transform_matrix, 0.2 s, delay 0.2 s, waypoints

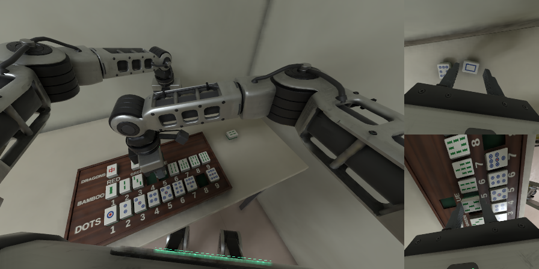R 290 151 64, 0 0 -100, -89 -45 0, 39. L 621 191 52, 17 2 -98, 10 -99 0, 56. Base. Head 5 50. Camera 117 7 440, 64 5 -77, 9 -100 0
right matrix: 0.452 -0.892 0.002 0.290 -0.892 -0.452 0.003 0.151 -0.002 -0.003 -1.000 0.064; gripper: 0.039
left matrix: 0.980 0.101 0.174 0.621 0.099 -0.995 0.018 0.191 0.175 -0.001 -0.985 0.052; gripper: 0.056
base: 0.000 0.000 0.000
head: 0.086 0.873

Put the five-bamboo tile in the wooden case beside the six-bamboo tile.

right matrix: 0.451 -0.893 0.002 0.290 -0.893 -0.451 0.003 0.151 -0.002 -0.003 -1.000 0.048; gripper: 0.030
left matrix: 0.979 0.100 0.175 0.621 0.098 -0.995 0.019 0.192 0.176 -0.001 -0.984 0.036
head: 0.085 0.871
